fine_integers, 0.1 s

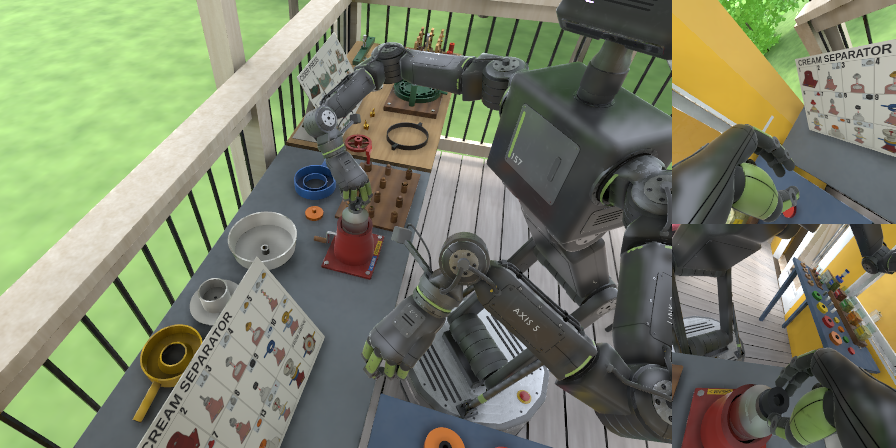R 402 -236 218, -2 1 -100, -41 91 2, 29, tips 15 27 124, 24 73 125, 6 69 126, -10 40 66, -21 39 59. L 528 248 323, 5 2 -100, -94 -33 -5, 17, tips 15 -31 124, 24 -63 125, 6 -63 125, -10 -40 66, -21 -39 60. Base. Camera 697 518 964, -21 -66 -72, -95 31 -1
40159,-23614,21772,6490,-30605,-262,2902,1492,2724,12445,2417,7318,12489,598,6934,12555,-961,4023,6587,-2112,3907,5939,52756,24761,32303,-25270,17903,-448,1728,1510,-3052,12434,2367,-6263,12501,642,-6296,12487,-978,-4006,6623,-2142,-3888,5991,0,0,0

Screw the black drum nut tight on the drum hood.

40020,-23678,21762,6878,-30575,-202,2669,1541,3026,12292,2366,7207,12489,597,6538,12455,-963,4031,6535,-2086,3909,5948,52630,24757,32362,-25271,17901,-461,1729,1516,-3083,12498,2345,-6200,12493,645,-6307,12487,-971,-4032,6591,-2121,-3888,5998,-14,-13,-2
